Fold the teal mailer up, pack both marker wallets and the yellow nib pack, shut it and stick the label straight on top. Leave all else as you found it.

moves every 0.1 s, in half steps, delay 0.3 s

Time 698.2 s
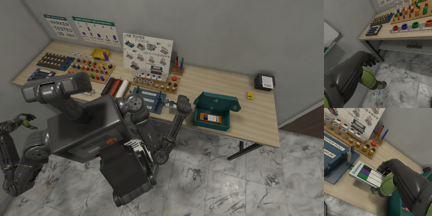C560 R523720376487599508525495597051t515514624i521580625m504580625r487580621l473578609e492705293 L288712346508599512552506415066t515494625i521412625m504412625r487412621l473410609e316704258

R585478444e551512537
R602480477
R609486502
R614492515
R613496522
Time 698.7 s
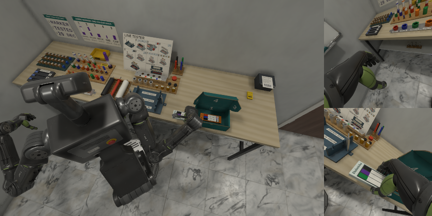C560 R537715354487599509524495597051t515514624i521580625m504580625r487580621l473578609e486711297 L288712346508599512552506415066t515494625i521412625m504412625r487412621l473410609e316704258

R612502524t500514498m501498500
R612510524e575466548
R614522515e570470556
R602528506e560468551
R562518504
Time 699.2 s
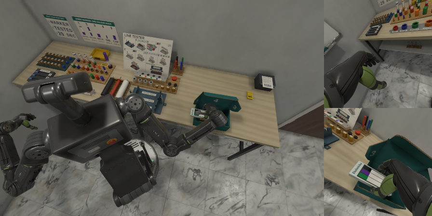C560 R567715358486599508523496597051t515514624i521580625m504580625r487580621l473578609e509701303 L288712346508599512552506415066t515494625i521412625m504412625r487412621l473410609e316704258

R520504502
hold
hold
hold
hold
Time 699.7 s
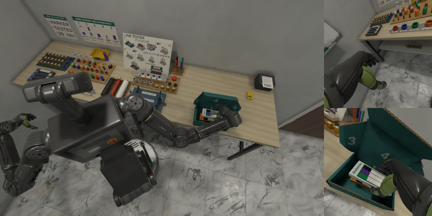C560 R585719359486599507524496597051t515514624i521580625m504581625r487580621l473578609e521695313 L288712346508599512552506415066t515494625i521412625m504412625r487412621l473410609e316704258

R501500504
R502500506
hold
hold
hold
R500518513
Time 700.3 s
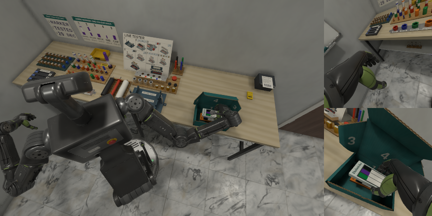C560 R585720359486599507524496597051t515514624i521580625m504581625r487580621l473578609e521695313 L288712346508599512552506415066t515494625i521412625m504412625r487412621l473410609e316704258

R503538522500498500500
R502548520
R500552513
R499550504
R498546501
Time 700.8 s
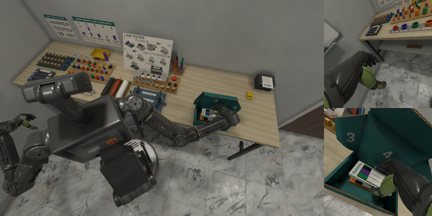C560 R585725362486599507523496597051t515514624i521580625m504581625r487580621l473578609e521697315 L288712346508599512552506415066t515494625i521412625m504412625r487412621l473410609e316704258

R498534501
R498524501t500510499i500494500m499498500r501499500
R498510501t500503500i500498500m500499500r500499500
Rt500499500i500501500m500501500r500501500l500501500
Rt500497500i500503500m501503500r500503500l500503500
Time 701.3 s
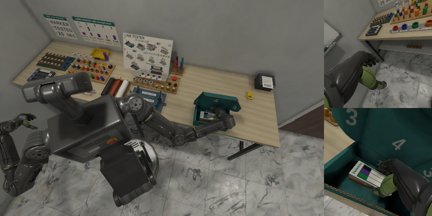C560 R585738363486599507523496597051t515514624i521580625m504581625r487580621l473578609e519701317 L288712346508599512552506415066t515494625i521412625m504412625r487412621l473410609e316704258

Rt500495500i500505500m500505500r500505500l500504500
Rt500492500i500507500m500507500r500506500l500509501
R499498502t500495500i500504500m500504500
R499498502
Rl500502499
hold
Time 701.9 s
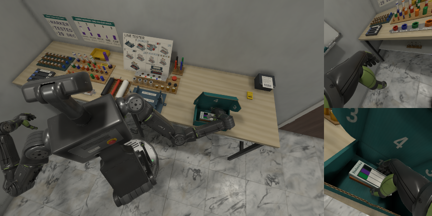C560 R585739363486599507523496597063t515509624i521586625m504586625r488585621l473584609e519701318 L288712346508599512552506415066t515494625i521412625m504412625r487412621l473410609e316704258

hold
hold
hold
hold
hold
hold
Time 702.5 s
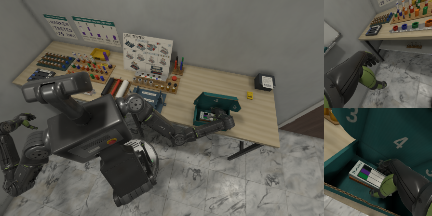C560 R585739363486599507523496597067t515506624i521588625m504588625r488588621l474586610e519701318 L288712346508599512552506415066t515494625i521412625m504412625r487412621l473410609e316704258

hold
R498498501
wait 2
R496464499
R491432497502498499500
R476426489502490499500
R458436479502484501500
R437450471502478501500
R420464470504474501500t500506500i500495500m500495500r500495500l499500499
R408476472504470501500l499500499
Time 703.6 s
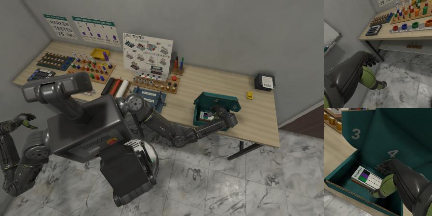C560 R582726361486599508518495598067t515506624i521588625m504588625r488588621l474586610e519699314 L288712346508599512552506415066t515494625i521412625m504412625r487412621l473410609e316704258

R401486476504468501500i500495500m500495500r500495500e452512454
R400490482507466502500t500503500i500498500m500499500l499500499e455508457
R405488489507464502500t500508500i500496500m500498500l499501498
R413484502507464502500t500502500i500499500m500499500
R422482513507464502500t500499500l499501499e483500484
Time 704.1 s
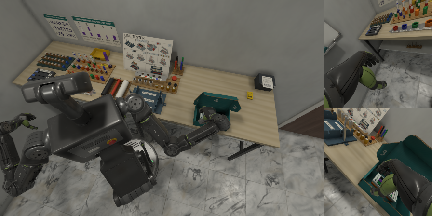C560 R558718353485598508492490599056t515511624i521582625m504583625r488582621l474583611e510701303 L288712346508599512552506415066t515494625i521412625m504412625r487412621l473410609e316704258

R427482520507462502500t500496500l499501499e492490481
R430480524507462502500e497492490
R433476527507462502500
R431474534507462502500l500501500e509492501
R429474543507464502500e516484497
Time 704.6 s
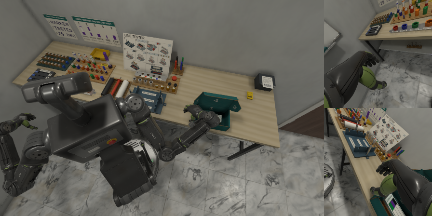C560 R536713355481598509459484590054t515513624i521581625m504582625r488582621l472583609e502702297 L288712346508599512552506415066t515494625i521412625m504412625r487412621l473410609e316704258

R428470551507464502500
R426466560507464502500
R426464571506464500500
R425462575506464500500
R425462577507466502500
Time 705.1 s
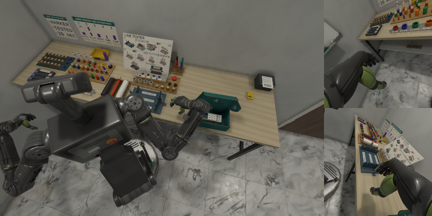C560 R517705366477597508431478568054t515512624i521581625m504582625r488582621l472584609e506700298 L288712346508599512552506415066t515494625i521412625m504412625r487412621l473410609e316704258

R425462577507466502500
R425462575507464502500
R425462577507464502500
R430464572506468500500
R455476545504482501500
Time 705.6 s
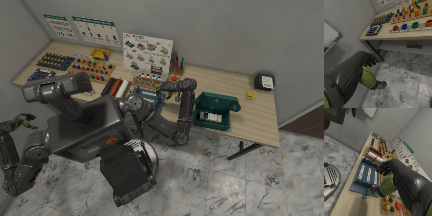C560 R496695386475597506412475539054t515512624i521581625m504582625r488582621l472584609e521698316 L288712346508599512552506415066t515494625i521412625m504412625r487412621l473410609e316704258

R484492515502494501500
hold
R502498499
hold
hold
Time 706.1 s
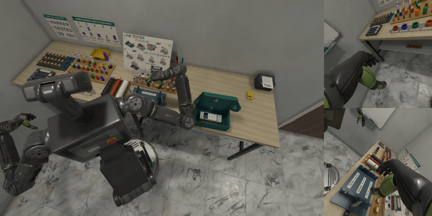C560 R484689398474596504406474521054t515512624i521581625m504582625r488582621l472584609e530693337 L288712346508599512552506415066t515494625i521412625m504412625r487412621l473410609e316704258

R501502504
R501502504
hold
R499498502
hold
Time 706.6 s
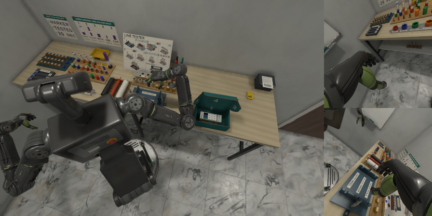C560 R484689398473596505406473521054t515512624i521581625m504582625r488582621l472584609e530693337 L288712346508599512552506415066t515494625i521412625m504412625r487412621l473410609e316704257

hold
B498499499
B492495497
B483489493
B474484489
B466479485
B459475483
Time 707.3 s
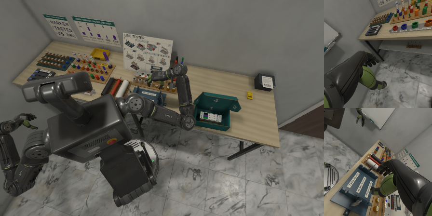C560 R485689397474596505406474521054t515512624i521581625m504582625r488582621l472584609e532693336 L289712346509599512552505415066t515494625i521412625m504412625r487412621l473410609e317704257

B453472480
B449470478
B446468477
B444466477
B443466476
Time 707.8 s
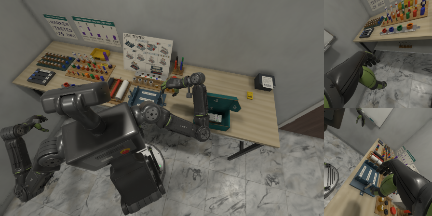C560 R510689381474596506407473527054t515512624i521581625m504582625r488582621l472584609e552693317 L311712341509599511547505412066t515494625i521412625m504412625r487412621l473410609e334704251

B444466476
B447468477
B450470479
B455473481
B461477483
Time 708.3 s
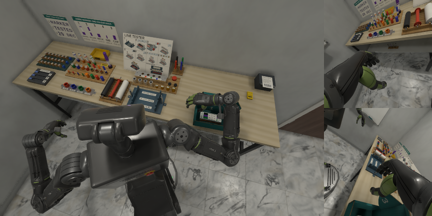C560 R547689353474596509410473535054t515512624i521581625m504582625r488582621l472584609e583693285 L345711331510599510539506408066t515494625i521412625m504412625r487412621l473410609e359704240

B468481486
B475485490
B485490494
B493495497
B498496498
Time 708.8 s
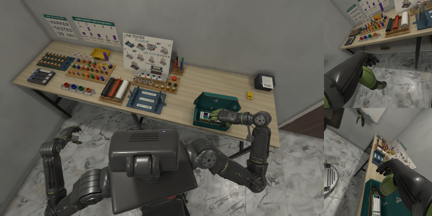C560 R573689329475596510413473541054t515512624i521581625m504582625r488582621l472584609e604693259 L370711322510599510532506406066t515494625i521412625m504412625r487412621l473410609e378704230

B499490496
B497479492
B495469488
B493461486
B492454483
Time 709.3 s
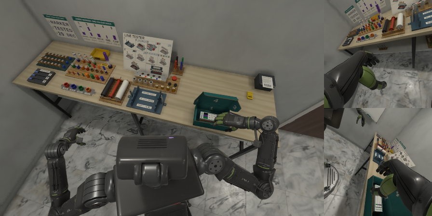C560 R578688325476596511414474543054t515512624i521581625m504582625r488582621l472584609e610693255 L375712321511599509531506405066t515494625i521412625m504412625r487412621l473410609e383704229

B491449481
B490444478
B489441477
R502500501 B489438477
B489437477
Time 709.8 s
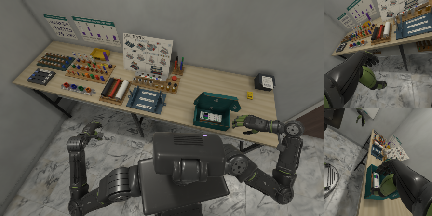C560 R606689321476596512416473548054t515512624i521581625m504582625r488582621l472584609e632693249 L403712329511599509525506403066t515494625i521412625m504412625r487412621l473410609e404704236

B489439477
B489442477
B490444479
B491449481
B492456483
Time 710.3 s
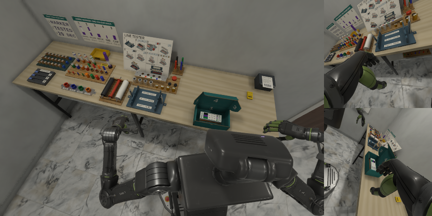C560 R646689313477596514421473555054t515512624i521581625m504582625r488582621l472584609e665693238 L445712339512599508516506402066t515494625i521412625m504412625r487412621l473410609e437704246

B494463485
B495471489
B497480493
B498489496
hold
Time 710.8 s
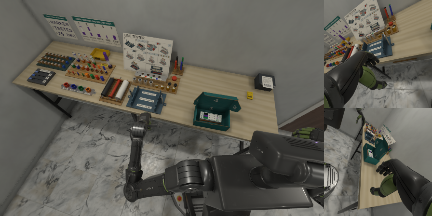C560 R677689303478596516425473560054t515512624i521581625m504582625r488582621l472584609e690693228 L478711343512599507509506401066t515494625i521412625m504412625r487412621l473410609e464704252

hold
hold
hold
hold
hold
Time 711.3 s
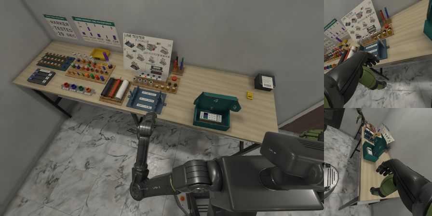C560 R683689301479596516426473562054t515512624i521581625m504582625r488582621l472584609e696693225 L484712344513599507508506400066t515494625i521412625m504412625r487412621l473410609e469704253

hold
hold
hold
R499508502e500508500 L499508502e500508500
R501524502e500524500 L501524502e500524500
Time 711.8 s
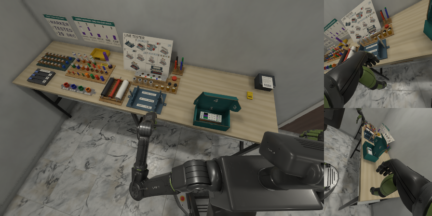C560 R683689301478596516426473562054t515512624i521581625m504582625r488582621l472584609e696693225 L485712344513599507508506400066t515494625i521412625m504412625r487412621l473410609e469704253

R501538502e500538500 L500540500e502538499
R501546502e498544499 L500548500e503544497
R501548502e495546497 L501548502e503544497
R499542502e498542499 L501542502e502542499
R499538502e500540500 L499538502e500540500
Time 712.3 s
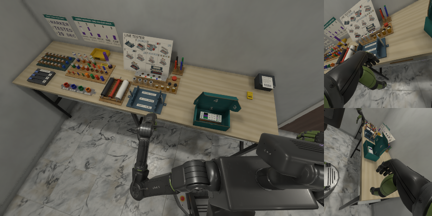C560 R683694301479596516426473562054t515512624i521581625m504582625r488582621l472584609e695698225 L485717344513599507508506400066t515494625i521412625m504412625r487412621l473410609e469709252

R501532502e502536501 L499532502e497536503
R501520502e507530504 L501522502e494530506
hold
hold
hold
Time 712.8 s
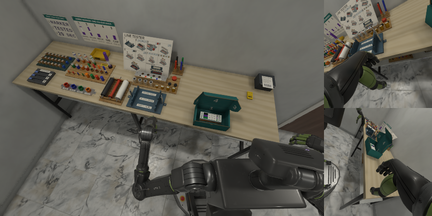C560 R683706301479596516426473562054t515512624i521581625m504582625r488582621l472584609e695709225 L484729344513599507508506400066t515494625i521412625m504412625r487412621l473410609e470720252

L499502502
hold
R498504521503502503500
R496514562509506510500
R493522594515510516500
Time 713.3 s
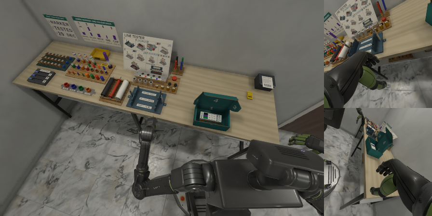C560 R683707301479596516426473562054t515512624i521581625m504582625r488582621l472584609e696711226 L485730344513599507508506400066t515494625i521412625m504412625r487412621l473410609e469722253

R492524605518510518500
R494522604520508517500
R494522604520504517500e513514548
R494522602516496512500
R492522605513488502500
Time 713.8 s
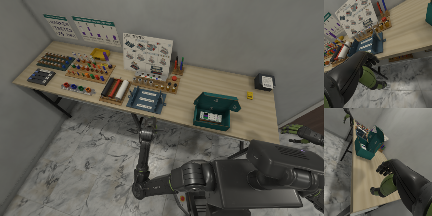C560 R681711321469591528434458562054t515512624i521581625m504582625r488582621l472584609e698714233 L485730344513599507508506400066t515494625i521412625m504412625r487412621l473410609e469722253

R489520608510484491500
R487520609505482484500
R487518602503482482500
R490516591503486482500
R494514583502490480500
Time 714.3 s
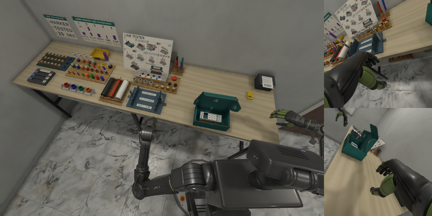C560 R678718350464586535430450551054t515512624i521581625m504582625r488582621l472584609e705713252 L485730344513599507508506400066t515494625i521412625m504412625r487412621l473410609e469722253

R496514583502492480500e493490588
R496514583504492480500e471522595
R491516586504490480500e460524602
R489518595502490479500
R488518604503490476500
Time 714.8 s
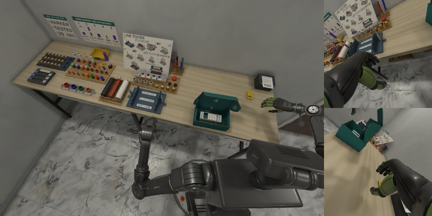C560 R676723374475592532416463541054t515512624i521581625m504582625r488582621l472584609e710703277 L485730344513599507508506400066t515494625i521412625m504412625r487412621l473410609e469722253

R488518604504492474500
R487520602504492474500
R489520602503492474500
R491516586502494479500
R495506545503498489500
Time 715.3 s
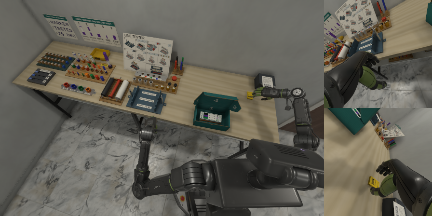C560 R673729401493594532407482531054t515512624i521581625m504582625r488582621l472584609e697704307 L485730345513599507508506400066t515494625i521412625m504412625r487412621l473410609e469722253

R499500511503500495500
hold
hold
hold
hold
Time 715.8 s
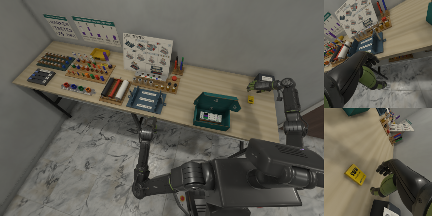C560 R672731416504594533404495527054t515512624i521581625m504582625r488582621l472584609e684696324 L484730345513599507508506400066t515494625i521412625m504412625r487412621l473410609e469722253

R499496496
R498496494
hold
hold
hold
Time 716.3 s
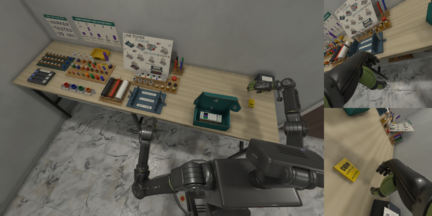C560 R672731416504594533404494527054t515512624i521581625m504582625r488582621l472584609e684697324 L484730345513599507508506400066t515494625i521412625m504412625r487412621l473410609e469722253

R495502464500502500500
R490508428500506500500
R492514413501506502500
R490516421501504502500
R493530450500504500500
R495542476
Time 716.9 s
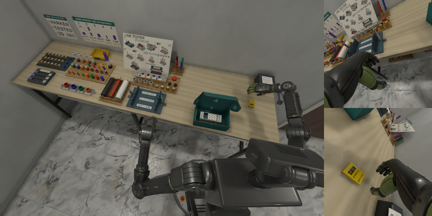C560 R671733408505594533405495529054t515512624i521581625m504582625r488582621l472584609e690702315 L484730345513599506508505400066t515494625i521412625m504412625r487412621l473410609e469722253

R498540492
R499528498
R499516498
hold
hold
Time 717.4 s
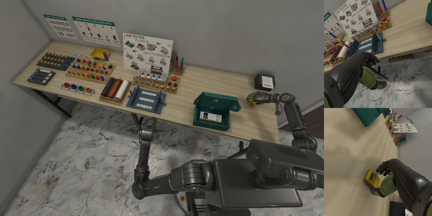C560 R669741396505594533405494532054t515512624i521581625m504582625r488582621l472584609e697709303 L484730344513599507508506400066t515494625i521412625m504412625r487412621l473410609e469722253

hold
hold
R502502501t502506500i500494500m500494500r500494500l500494500
Rt502512500i500488500m500488500r500488500l500488500
R500502500t501512500i500488500m500488500r500488500l500488500
Rt501511500m500490500r500490500l500490500
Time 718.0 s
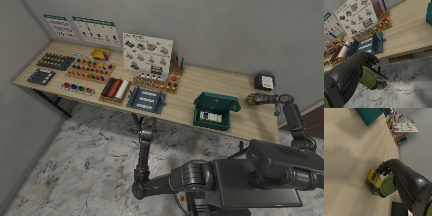C560 R669743396506594533405494532054t514512624i521581625m504581625r488582621l472584609e696710302 L484730344513599507508506400066t515494625i521412625m504412625r487412621l473410609e469722253

Rt501498500i500499500m500498500r500495500l500495500
Rt502504499i500497499r500496500l500496500
Rt502510498i500495499m500499499
Rt502514498i500493499m500498499
hold
Rt502514498i500492498m500495499r500498500l500498500
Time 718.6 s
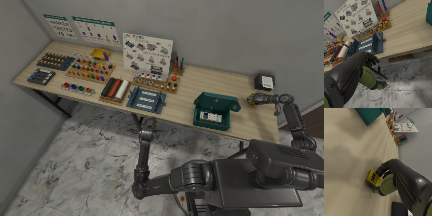C560 R669743396505594533405494532038t514518624i521570626m504570626r488566621l472568609e696710302 L484730344513599507508506400066t515494625i521412625m504412625r487412621l473410609e469722253

Ri500491498
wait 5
R497474497e509486501
R489448491
R473430475t502510498i499493498m500498499
R456426459500498500500
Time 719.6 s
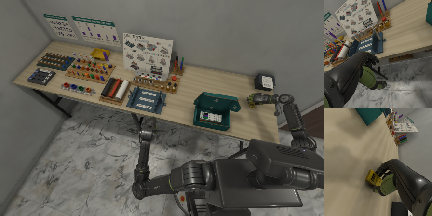C560 R669742396505594533405494532035t514520624i521570626m504569626r488563621l473565609e696710302 L484730344513599507508506400066t515494625i521412625m504412625r487412621l473410609e469722253

R447428449500496500500m500499500
R442432449501494502500t501511498i499491498
R443432451499492502500t501512498m500498500
R444430452498494501500t501511498
R446428454500496500500t501509499i500492499m500499500
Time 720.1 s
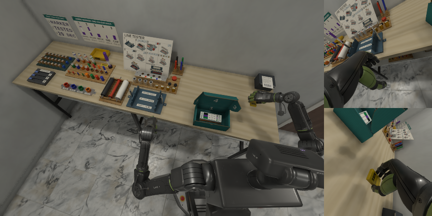C560 R659724387505594534405494530034t515521624i521571626m504568625r488563621l473565609e701705300 L484730344513599507508506400066t515494625i521412625m504412625r487412621l473410609e469722253

R447428456500496500500
R445428456
R442432455498498501500
R439436452
R436442448500496500500
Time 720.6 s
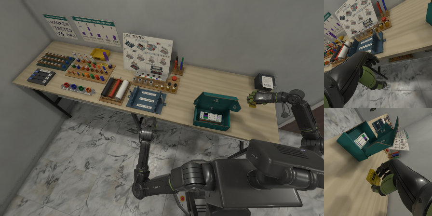C560 R644704374503594534404494526034t514521624i522571626m504568625r488563621l473565609e702700302 L484730344513599507508506400066t515494625i521412625m504412625r487412621l473410609e469722253

R435448445
R430452444499496502500
R427462445
R422472451500498500500
R416490459500498500500
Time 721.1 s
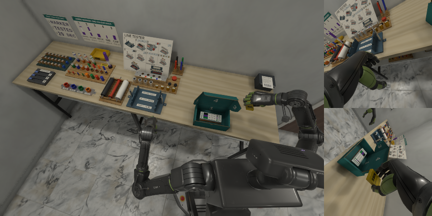C560 R626688360503594534403494524034t514521624i522571626m504568625r488563621l473565609e698694312 L484730344513599507508506400066t515494625i521412625m504412625r487412621l473410609e469722253

R413512470
R417536488
R427554508
R438568523t500510498i499491498
R450576534501498502500t500511498i499490498
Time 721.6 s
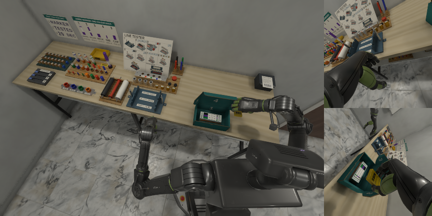C560 R603686349502594534403495522034t514521624i522571626m504568625r488563621l473565609e685690326 L484730344513599507508506400066t515494625i521412625m504412625r487412621l473410609e469722253

R460578540t500513497i499490497m500498499
R465580544t501513497i499489497
R469582549
R477576547t502513498i499490498
R488546529
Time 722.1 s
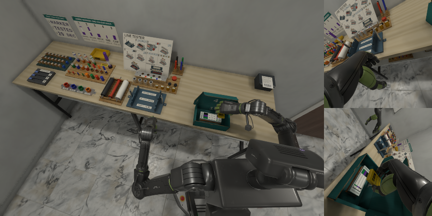C560 R588706357502594533402494521034t513521624i521570626m504568625r488563621l473565609e675700329 L484730345513599507508506400066t515494625i521412625m504412625r487412621l473410609e469722253

hold
Rt502511498i500491498
R504498499t502509499m501499500
hold
hold
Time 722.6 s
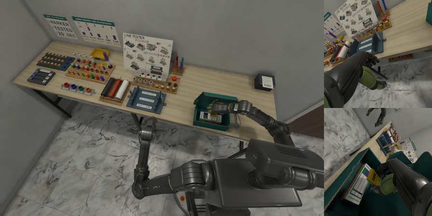C560 R583719365502594534402494521034t513521624i521570626m504568625r488563621l473565609e671708326 L484730345513599507508506400066t515494625i521412625m504412625r487412621l473410609e469722253

R504498499i499492498
hold
R504498499
hold
hold
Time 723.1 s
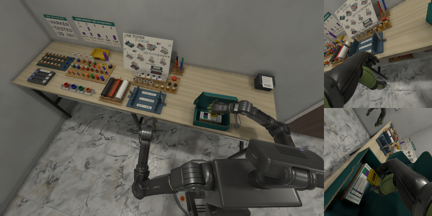C560 R583719365502594534402494521034t514520625i521570626m505568625r488563621l473565609e671708326 L484730345513599507508506400066t515494625i521412625m504412625r487412621l473410609e469722253

R504522499
R504546499
R504552499
R504548499
R501538498
R501524498t501507499i500494499
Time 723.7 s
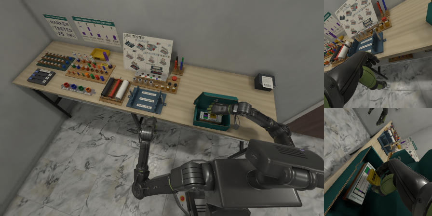C560 R583724365502594534402494521034t514521625i521570626m505568625r488563621l473565609e672710324 L484730345513599507508506400066t515494625i521412625m504412625r487412621l473410609e469722253

R502512499t500503499i500498499
Rt500499500i500501500m500501501r500501500l500501500
Rt500497500i500504500m500504501r500504500l500504500
Rt500496500i500506500m500506501r500506500l500506500
Rt500493500i500509500m500513501r500511500l500514500
